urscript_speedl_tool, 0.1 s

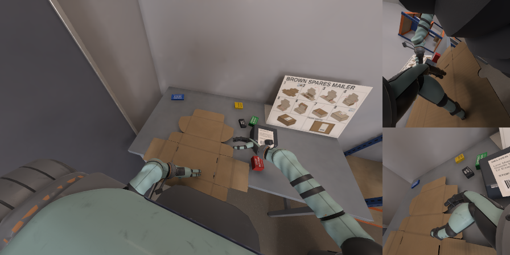R 214 564 318, -95 28 16, 28 45 85, 61, tips 13 3 104, 18 76 105, 4 76 105. L -17 636 187, 23 95 21, -97 24 -1, 81, tips 13 11 103, 18 -89 104, 3 -90 105. Base. Head 22 52. Camera 656, -1 80 60, 100 1 0

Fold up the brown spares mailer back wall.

speedl(in_tool([0.000, 0.000, 0.000, 0.00, 0.00, 0.00]), a=5) # right
rq_move(61) # right
set_thumb([0.000, 0.000, 0.000]) # right
set_index([0.000, 0.000, 0.000]) # right
set_middle([0.000, 0.000, 0.000]) # right
speedl(in_tool([0.005, 0.015, 0.023, 0.00, 0.00, 0.00]), a=5) # left
rq_move(0) # left
set_thumb([0.000, 0.000, 0.000]) # left
set_index([0.000, 0.000, 0.000]) # left
set_middle([0.000, 0.000, 0.000]) # left
set_base([0.000, 0.000, 0.00])
set_head([0.00, 0.00])
